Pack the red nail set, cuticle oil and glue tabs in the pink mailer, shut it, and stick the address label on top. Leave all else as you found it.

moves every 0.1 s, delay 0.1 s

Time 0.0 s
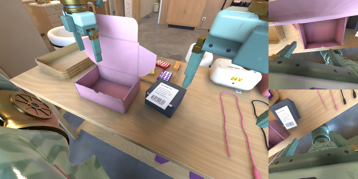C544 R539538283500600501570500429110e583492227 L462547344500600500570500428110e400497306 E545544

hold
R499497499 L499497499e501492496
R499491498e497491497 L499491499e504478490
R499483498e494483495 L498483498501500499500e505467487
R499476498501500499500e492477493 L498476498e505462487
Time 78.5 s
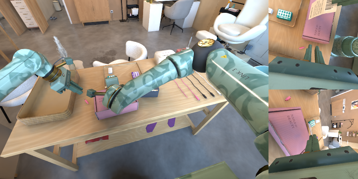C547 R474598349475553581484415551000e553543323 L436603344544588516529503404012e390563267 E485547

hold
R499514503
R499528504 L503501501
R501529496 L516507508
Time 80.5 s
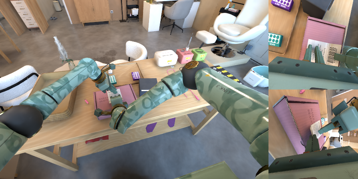C547 R476620344475553581484415551000e550559321 L474622362545588515529502404012e426569285 E485547

R499498500
R499497501500499500514
R499495501
R500494498 L500505499
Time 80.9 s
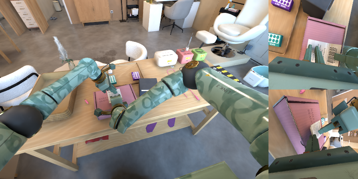C547 R476620344475553581484415551005e550559321 L474622362545588515529502404012e426569285 E485547

R503491488e501497501 L500498500
R508486480499500500506e505495502 L500491498
R520484487496501499500e518489504 L503490490501499500500
R531486498492501497508e531482505 L505496482502499500500
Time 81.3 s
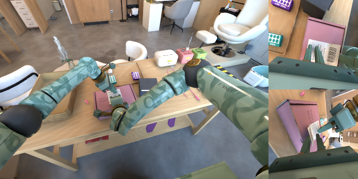C547 R477616339474553580484415551020e552557321 L474620361544588515529501404012e425568285 E485547

R538487507490500496500e541474505 L504506485
R541489512489500496508e546470502 L502511494
R543490514488500496500 L501508499
R543490514487500496508 L501501500
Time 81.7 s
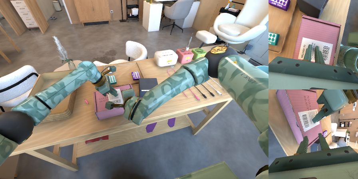C547 R493610341477565572480424562036e568547323 L476622356544588517530503405012e420572282 E485547

R541490513487500496500 L500494499
R541490514488501496508 L501487498
R541489513488501496500 L503489490
R542489513488500496508 L505497481
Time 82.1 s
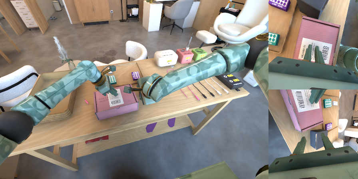C547 R511606347481579559476438575052e588537318 L476619356544588517530503405012e419571282 E485547

R542489513488500496500 L504508485
R538490512489500496500 L502514494
R523493507493500497500 L500511500
R508497502 L500503500
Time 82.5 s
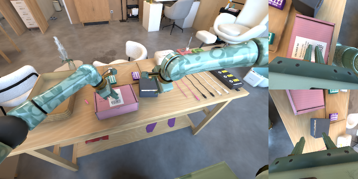C547 R529602353486589544473454585060e603531311 L477622351544588517530503405012e416574280 E485547

L500494500
L500487498
R500500500 L503488490501499501500
L505497482503499501500
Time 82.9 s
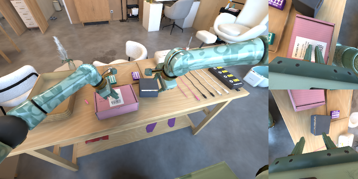C547 R531601353487590542473456586060e604531310 L478620350544588517530503405012e415573280 E485547

L504508485
L502514494
L501511500
L500504500
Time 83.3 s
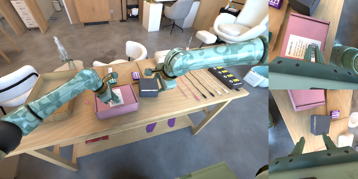C547 R531601353487590542473456586060e604531310 L479622345543588519531506405012e412576277 E485547

hold
hold
L499487500e496490504
L497472499
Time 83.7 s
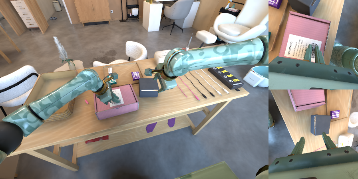C547 R531601353487590542473456586060e604531310 L479622345544588519531506405012e412576277 E485547

L488466495
L478471489499500500508
L466479484
L459485482499500500518
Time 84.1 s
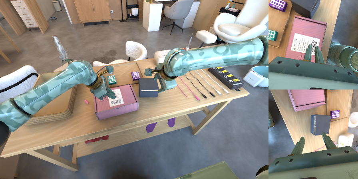C547 R531601353487590542473456586060e604531310 L474610343543588519531505405012e405569276 E485547

L457488481
L457489480499501499510
L457489479
L456489480499501500510
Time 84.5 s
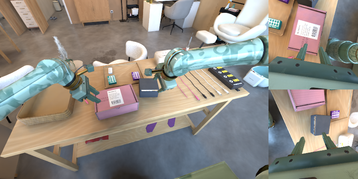C547 R531601353487590542473456586060e604531310 L456605335544588518531505405040e390566266 E485547

L456489480
L460490482499500500500
L475494488
hold
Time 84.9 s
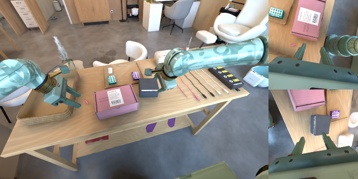C547 R531601353487590542473456586060e604531310 L438600327544588518530504405050e379562254 E485547

L499500499499501500500
L500500500
hold
hold
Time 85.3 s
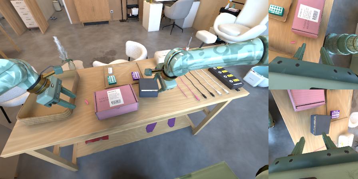C547 R531601353487590542473456586060e604531310 L435600325544588517530503405050e378561253 E485547

hold
hold
hold
hold
